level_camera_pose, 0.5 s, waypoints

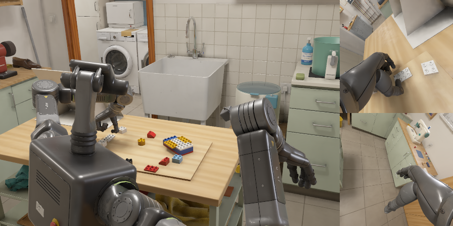R 234 455 688, 0 100 0, 87 0 49, 96, tips 15 -12 123, 21 106 124, 4 106 125, -13 107 122, -28 104 102. L -292 649 1434, 0 100 0, 94 0 -34, 21, tips 16 -22 106, 17 -72 108, 6 -44 75, -10 -40 66, -21 -38 60. Base. Camera 687, -1 36 93, 100 3 0
R559614422500600500587500549096t500500500i500500500m500500500r500500500l500500500 L427662608500600500594500466021t500500500i500500500m500500500r500500500l500500500 B500500500

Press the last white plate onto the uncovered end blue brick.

L427666608t500501500
